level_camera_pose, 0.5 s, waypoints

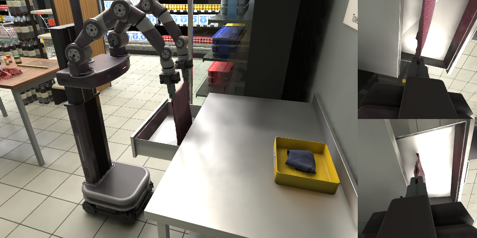R -44 502 1185, 10 99 -4, -94 11 31, 4. L 34 502 1434, 11 99 -4, -94 12 32, 4. Base. Camera 1533, -1 48 88, 100 2 0
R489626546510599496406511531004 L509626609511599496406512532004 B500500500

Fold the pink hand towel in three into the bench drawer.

R473642552500600500405500531000 L492642614499600500405499532002
